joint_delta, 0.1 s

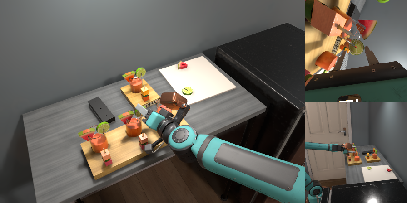R joints -33 -31 138 74 -16 -20, 498 211 1000, 93 29 -22, -2 66 75, 51. Base. Camera -83 330 1625, 69 -18 -70, -29 -96 -5

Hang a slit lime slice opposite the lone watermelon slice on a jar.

R465503492589413435499 B500500500
